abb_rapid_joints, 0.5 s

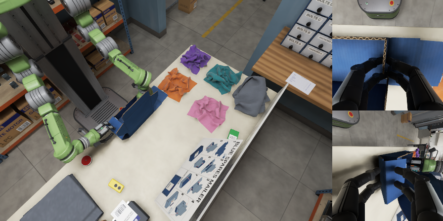R joints 18 -1 71 20 101 -131 -53, 529 -137 868, 0 82 -57, 0 57 82, 30, tips 19 -23 146, 18 23 147, -18 22 147, -18 -23 146. L joints -7 3 69 28 48 -127 -38, 554 123 825, -4 -5 -100, 0 100 -5, 0, tips 19 1 144, 18 -12 145, -18 -6 142, -18 8 143. Torso joints 661. Base. Camera 1012 -211 1806, -30 34 -89, 78 63 -2
T_ROB_R: MoveAbsJ [17.8,-1.3,70.9,19.5,101.2,-131.2,-53.3], vmax, fine, tool0;
T_ROB_R: g_MoveTo 30.0;
T_ROB_R: Set_thumb [18.7,-23.0,146.4];
T_ROB_R: Set_index [18.4,23.0,146.7];
T_ROB_R: Set_middle [-18.4,22.4,146.5];
T_ROB_R: Set_ring [-18.4,-22.6,146.3];
T_ROB_L: MoveAbsJ [-7.2,2.7,69.0,27.9,48.1,-126.6,-37.6], vmax, fine, tool0;
T_ROB_L: g_MoveTo 0.0;
T_ROB_L: Set_thumb [18.8,1.5,143.7];
T_ROB_L: Set_index [18.4,-12.2,145.2];
T_ROB_L: Set_middle [-18.4,-5.5,141.6];
T_ROB_L: Set_ring [-18.4,8.4,143.5];
Set_torso [661.2];
Set_base [0.0,0.0,0.0];

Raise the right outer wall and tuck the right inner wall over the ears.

T_ROB_R: MoveAbsJ [17.6,0.3,68.1,18.8,102.7,-129.7,-55.2], vmax, fine, tool0;
T_ROB_R: g_MoveTo 30.5;
T_ROB_R: Set_thumb [18.7,-22.7,145.9];
T_ROB_R: Set_index [18.4,23.1,146.7];
T_ROB_R: Set_middle [-18.4,22.3,145.7];
T_ROB_R: Set_ring [-18.4,-22.8,146.1];
T_ROB_L: MoveAbsJ [-7.2,2.9,68.3,27.8,47.8,-126.2,-37.9], vmax, fine, tool0;
T_ROB_L: Set_thumb [18.8,-7.7,139.3];
T_ROB_L: Set_index [18.4,1.2,140.1];
T_ROB_L: Set_middle [-18.4,5.5,136.7];
T_ROB_L: Set_ring [-18.4,-1.9,139.2];
Set_base [-0.1,0.0,0.0];
